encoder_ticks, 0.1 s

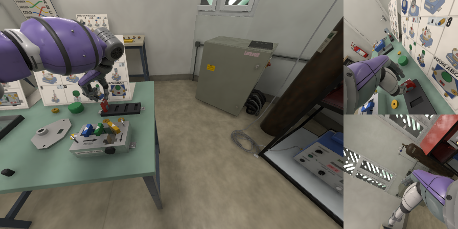R joints 51 118 31 134 -120 75 -6, 454 -298 496, 96 27 5, 28 -95 -11, 96, tips 15 -12 123, 21 106 124, 4 106 125, -13 107 122. L joints 136 22 -110 62 78 -105 124, 639 236 82, 0 0 -100, -1 -100 0, 22, tips 15 -28 124, 24 -66 126, 6 -65 126, -10 -40 66. Torso joints 332. Base. Head -7 43. Camera 194 -10 366, 72 -9 -69, -12 -99 0
2626,3387,2397,3570,678,2896,1985,96,15,-12,123,21,106,124,4,106,125,-13,107,122,3596,2293,793,2751,2936,858,3461,22,15,-28,124,24,-66,126,6,-65,126,-10,-40,66,332,0,0,2048,1966,2540

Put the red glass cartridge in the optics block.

2626,3387,2398,3570,678,2896,1985,96,15,-12,123,21,106,124,4,106,125,-13,107,122,3578,2297,795,2754,2930,872,3469,22,15,-28,124,24,-66,126,6,-66,125,-10,-40,66,332,0,0,2048,1966,2540
